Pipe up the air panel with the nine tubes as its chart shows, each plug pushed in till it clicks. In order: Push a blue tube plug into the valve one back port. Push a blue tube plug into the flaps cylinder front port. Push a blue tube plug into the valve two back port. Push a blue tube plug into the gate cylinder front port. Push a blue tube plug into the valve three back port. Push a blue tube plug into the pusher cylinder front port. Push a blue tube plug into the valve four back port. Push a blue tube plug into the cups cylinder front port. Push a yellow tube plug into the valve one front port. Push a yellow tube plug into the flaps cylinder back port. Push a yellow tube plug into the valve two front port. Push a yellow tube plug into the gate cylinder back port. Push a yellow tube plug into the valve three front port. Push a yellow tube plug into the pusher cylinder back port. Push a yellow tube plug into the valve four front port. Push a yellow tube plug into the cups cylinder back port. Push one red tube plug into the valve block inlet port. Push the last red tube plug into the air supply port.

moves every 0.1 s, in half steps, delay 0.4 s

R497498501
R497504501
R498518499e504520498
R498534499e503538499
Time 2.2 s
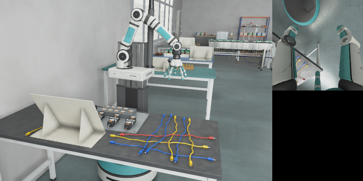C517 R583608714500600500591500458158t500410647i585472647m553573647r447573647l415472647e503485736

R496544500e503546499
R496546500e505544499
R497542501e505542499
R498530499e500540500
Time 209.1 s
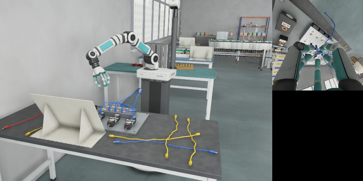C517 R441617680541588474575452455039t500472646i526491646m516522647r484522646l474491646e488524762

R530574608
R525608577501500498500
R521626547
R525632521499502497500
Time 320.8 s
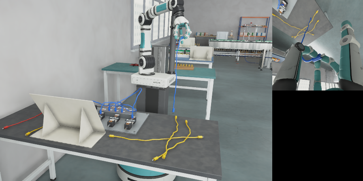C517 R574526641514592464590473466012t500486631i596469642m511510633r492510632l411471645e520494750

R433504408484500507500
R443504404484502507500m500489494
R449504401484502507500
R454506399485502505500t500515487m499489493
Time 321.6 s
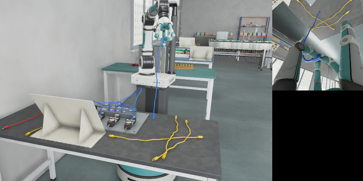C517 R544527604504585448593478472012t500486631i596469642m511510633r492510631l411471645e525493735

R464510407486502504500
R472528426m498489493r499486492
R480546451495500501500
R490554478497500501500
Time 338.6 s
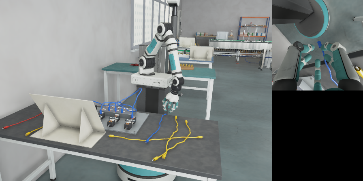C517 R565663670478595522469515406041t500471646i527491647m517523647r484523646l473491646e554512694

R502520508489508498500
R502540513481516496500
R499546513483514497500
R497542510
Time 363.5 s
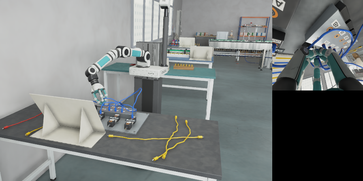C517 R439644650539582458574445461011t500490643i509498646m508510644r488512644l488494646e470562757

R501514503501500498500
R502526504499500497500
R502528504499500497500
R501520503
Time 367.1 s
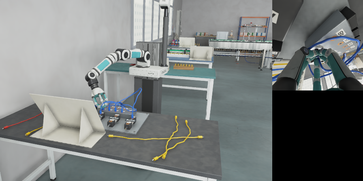C517 R439652650540582458573444461010t500491643i509498645m508510644r488512644l489494646e469568756

hold
Rm482477478
R499498502t500513491i475507479m485480482r518480483l525511480
Rt500499498i493502492m495494494r508493494l508505492
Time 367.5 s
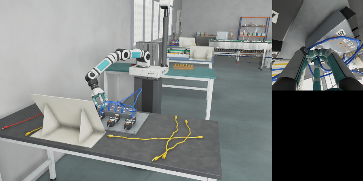C517 R439652650540582458573444461010t500491643i509498645m508510644r488512644l489494646e469568756

R499500502t500484503i514495500m506509501r498508501l489498500
Rt500481503i520493501m510514502r494512502l483497501
Rt500479504i522493502m510516503r493514503l480496502
R501500503t500484502i513496502m507510502r495509502l488497502
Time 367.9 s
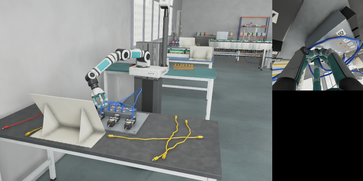C517 R439652650540582458573444461010t500491643i509498645m508510644r488512644l489494646e469569756

Rt500485503i504498501m502504501r498503501l496499501
Rt500486503
R500498504506500506500t500487504i499500500m499499500r500499500
R500490504514500513500t500487504
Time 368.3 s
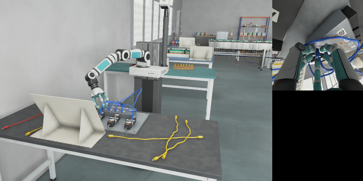C517 R439652650540581458573444461040t500475644i528491646m517524646r483524646l472491646e469569756

R501482503518500517500t500489504
R497478505519500518500
R484478512517500515500t500499501
R473486519510500511500t500502500
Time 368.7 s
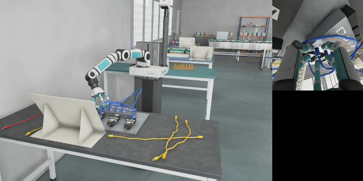C517 R438651650537584460575448460047t500468645i530490646m518525647r482525647l471491647e470568755

R463490524504500505500t500505500
R460488525t500506500
R467488520t500506499
R478486515t500505499
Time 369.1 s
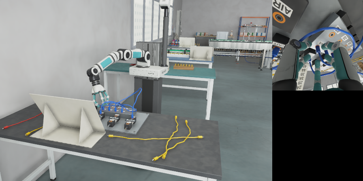C517 R437647651528592471580461454052t500459648i529490646m518525647r482525647l471491647e472569754

R489492510t500504499
Rt500503499
hold
hold
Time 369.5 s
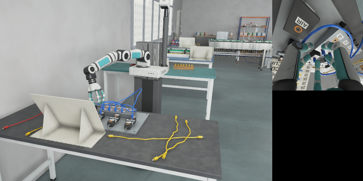C517 R428645655526593473581464453047t500467648i529490646m518525647r482525647l471491647e469571756

hold
Rt500499500
hold
R502496504
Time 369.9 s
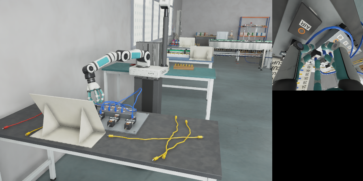C517 R427645656526593473581464453045t500471647i529490646m518525647r482525647l471491647e469571756

Rt500499500
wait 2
R495468509r501500500l501500500
R488434512t500504499i495502498m497495498r504495498l506502498
R484404516499500502500t500501500i499500500m499499500r501499500l502500500
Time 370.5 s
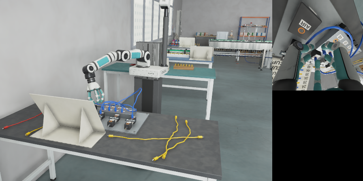C517 R427644656526593473581464453045t500470647i529490646m518525647r482525647l471491647e469571756

R484396523496502502500t500502499i498501499m498498499r502498499l503501499
R494412543499500502500t500505498i493502497m496494497r505494497l508502497
R504438560503498499500t500499500i501500500m501501500r500501500l499500500
R509458568t500502500i498501500m499498499r502498499l503501499
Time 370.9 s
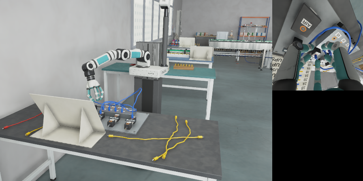C517 R425635657526593473581464453041t500471646i527491646m517523646r483523646l474492646e468565758

R515478574t500497501i503499502m502503502r497503502l495498502
R521494579501500498500t500499501
R523502583
R528504595m501501501
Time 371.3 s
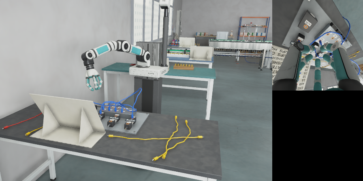C517 R424618667525593472581464454036t500473645i525492645m515521645r486520645l477492645e471542766

R532504611l499500500
R536506625
R537512635
R536530632
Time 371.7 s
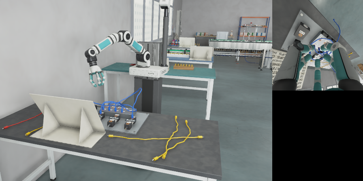C517 R429618684526593472581464453040t500472646i526491646m516522646r484522646l473491646e476523777

R534564612
R529598586
R522620554502500497500
R521630528501500494500
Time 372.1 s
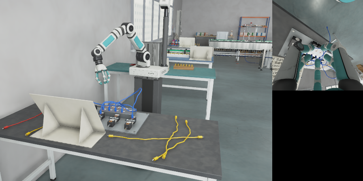C517 R437620712525592472581464453040t500472647i527491646m517523647r483522646l473491646e483509793

R527632509497502489500
R534630497495506485500
R539624488494508483500
R543618481493506480500
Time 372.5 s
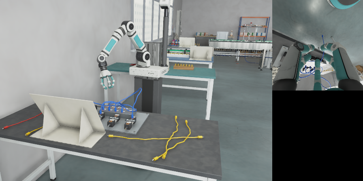C517 R442639727527592472580463453040t500472647i527491646m517523647r483522646l473491646e480510793

R544614477493506477500
R541604478493508480500
R531582483495506485500
R519552490494504490500
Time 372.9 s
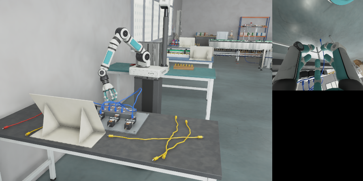C517 R451671726537587468573451452040t500472647i527491646m517523647r483522646l473491646e465532779

R509522496
hold
R500496500500500500500
hold
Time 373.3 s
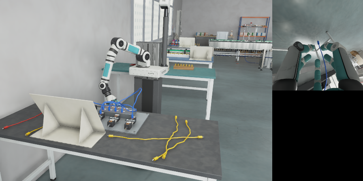C517 R459692722548580463563440451040t500472647i527491646m517523647r483522646l473491646e458550772

R500498500
hold
hold
R501498498
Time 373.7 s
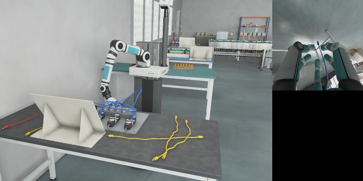C517 R459694721549579462562438452040t500472647i527491646m517523647r483522646l473491646e458550772

hold
R500500500
hold
hold
R514518480501500498500
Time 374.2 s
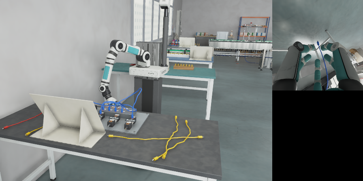C517 R459694721549579462562438452040t500472647i527491646m517523647r483522646l473491646e458550772

R528540456503500495500
R540558440504500493500
R544564433502500492500
R551562432502502492500
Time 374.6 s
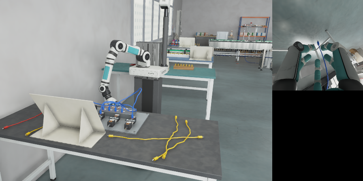C517 R459694720549579462562438451040t500472647i527491646m517523647r483522646l473491646e459552770

R556556435503502495500
R554544448
R545532462
R525516480
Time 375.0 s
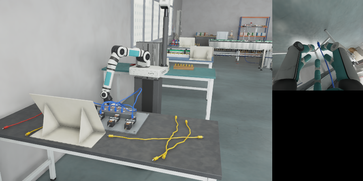C517 R468708707553577465559436450040t500472647i527491646m517523647r483522646l473491646e464569760

R509504496
hold
R499496502
hold
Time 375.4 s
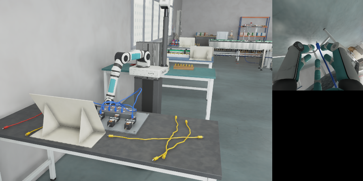C517 R479717696554577466557436449040t500472647i527491646m517523647r483522646l473491646e470577755

hold
R509514496494500499500
R519528490488500497500
R523532488
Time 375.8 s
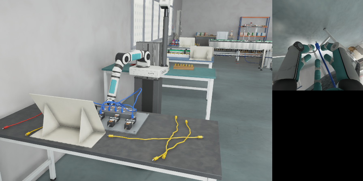C517 R479717696554577465557436449040t500472647i527491646m517523647r483522646l473491646e470577754

R521528487496500500500
R521526487
R518522489
R510512494
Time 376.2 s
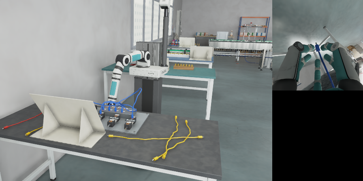C517 R483722694555574461557433452040t500472647i527491646m517523647r483522646l473491646e471583754

hold
hold
hold
Rt500503500i498501501m498497500r502498500l503501500
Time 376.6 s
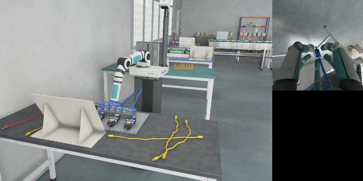C517 R487727691555574461557432453040t500472647i527491646m517523647r483522646l473491646e474588752

Rt500505500i497501501m497496500r503496500l504501500
Rt500505500i496501500m497496500l504501500
Rt500505500i495502500m497496500r503496500l504502500
Rt500505500i495502500m497496500r503496500l504502500
Rt500505500i495502500m497496500r503496500l504502500
Rt500505500i494502500m497495500r503496500l505501500
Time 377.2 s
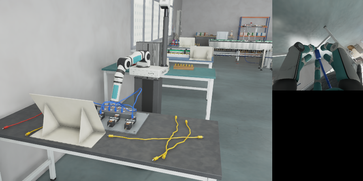C517 R487727691555574461557432453034t500475647i525492647m515520647r485520647l475492646e474588752

Rt500505500i494502500m496495500r503496500l505501500
Rt500505500i494502500m496495500r503496500l505501500
Rt500505500i494502500m496495500r503496500l505502500
Rt500499500i494502500m499499499r501499500l505502500
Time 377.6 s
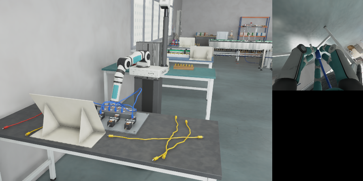C517 R487727691555574461557432453023t500481647i519494647m512516647r488516647l480494647e474588752

Ri498500499r500500499l505502500
Rt500499499l506502499
Rt500508497i489503494m493491495r507491495l508502495
Rt500517491i476508485m485480486r515481486l520506486
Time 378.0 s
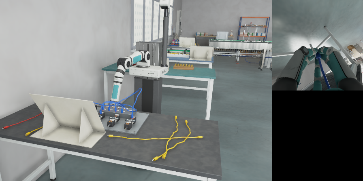C517 R487727691555574461557432453015t500486647i514496648m509512648r490513648l485495647e474588752

Rt500524485i466511474m479472475r520473476l530510475
Rt500518488i471509479m483477480r517478481l525509480
Rt500517490i474508481m485478482r515480484l523508483
Rt500516490
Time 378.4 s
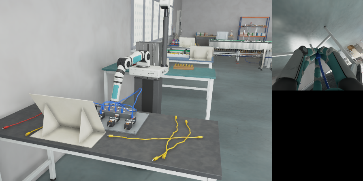C517 R487727691555574461557432453012t500487646i513496647m508511647r491512647l488496647e474588752

hold
hold
hold
hold
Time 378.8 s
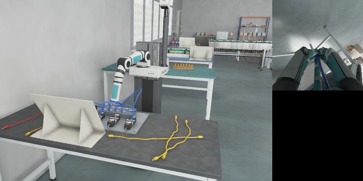C517 R487727691555574461557432453010t500488646i512496647m507510647r491510646l488496646e474588752

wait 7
R506472517
R512444535
R515416550
R517400563500500500500t500519487i470509477m483476478r517478480l525509480
R514386564503504502500t500521485i467509473m481473475r519476477l528510477
R506378557509506505500t500523483i465510470m480471472r521473474l530511474
R495376541515512511500
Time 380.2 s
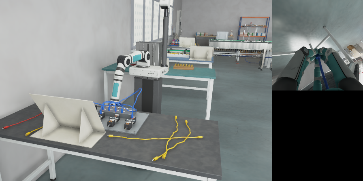C517 R488719696555574461557433453010t500488646i512496647m507510647r491510646l488496646e473574753

R485380526520516514500l530511475
R477384516523520516500
R472390509522522518500
R471394506521524519500
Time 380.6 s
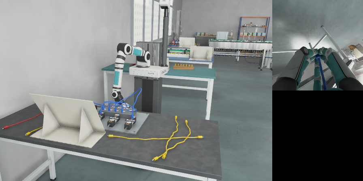C517 R490694709550577461557437447009t500488645i511496647m507510647r492510646l489496646e476544760

R472404504520526517500
R474414501518528513500
R474420501516530512500
R475422499517534510500
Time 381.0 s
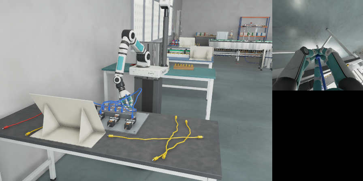C517 R485670712534588468554454430009t500488645i511496647m507510647r492510646l489496646e488520773

R474426497518544506500
R474432494517552503500
R476434493515554502500
R476438493513556501500
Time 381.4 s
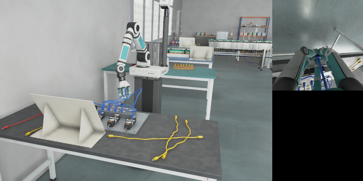C517 R479651713518595474540469414009t500488645i511496647m507510647r492510646l489496646e496509784

R476446493512558500500
R479452492510560499500
R480454491507560500500t499523484i465510469m479471471l529510476
R480454491507560500500
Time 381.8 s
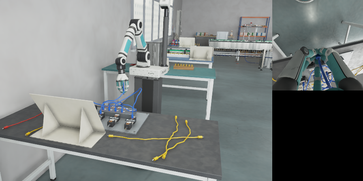C517 R473637712507598481505481402009t500488645i511496647m507510647r492510646l489496646e501504790

R479454492507560500500
R479454492506560501500
R479454492503562502500i466511471m479472472l531510474
R479452492503564502500t500521486i469510475m481474476r519475477l528509477
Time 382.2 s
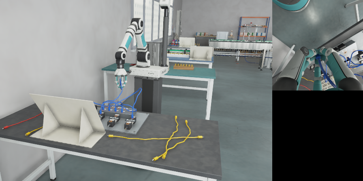C517 R468626710500599486461487409009t500488645i511496647m507510646r492510646l488496646e503502792

R476444490502574504500t500522484i466511471m480472472r520473474l531510474
R473438487501584505500t500523484
R475444488501576505500
R479456492501560505500
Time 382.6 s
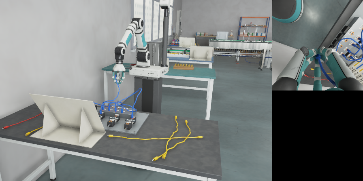C517 R464616707494599492424490436009t500488645i511496647m507510647r492510646l489496646e503502793

R488474497500534504500
R497490501499512502500
Rt500519487i470509477m482475478r517477479l526509479
Rt500516490i474508481m485478482r515480483l523507483
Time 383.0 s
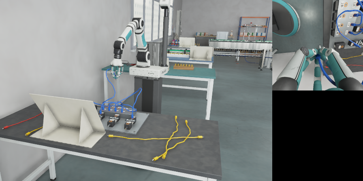C517 R458604705488599498402488486009t500488646i511497647m507510646r492510646l489496646e503502792

hold
hold
R498498503
R497498505
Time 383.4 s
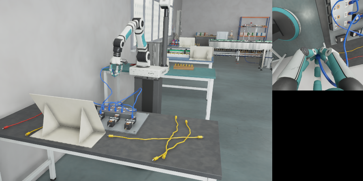C517 R457602704486599500401486497009t500488646i511496647m507510647r492510646l488496646e504502792

hold
hold
hold
hold
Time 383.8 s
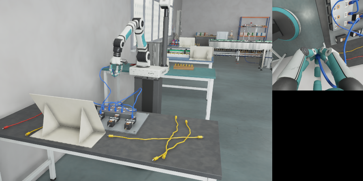C517 R457602704486599500401486496009t500488646i511496647m507510647r492510646l488496646e503502792

B504502500
B512506500
B523510500
B532514500
B539518500
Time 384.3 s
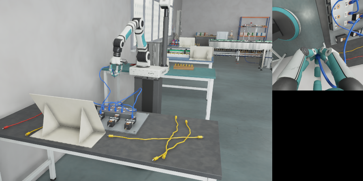C517 R457602704486599499401486496009t500488646i511496647m507510647r492510646l488496646e503502791

B544520501
B546521501
B546521500
B543519500
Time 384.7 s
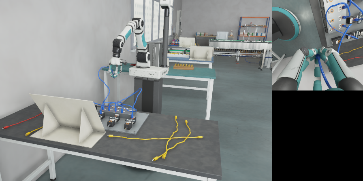C517 R457602693486599499401486496009t500488646i511496647m507510647r492510646l488496646e503502782

R500498504 B538517500
B532514500
B523510500
B513506500
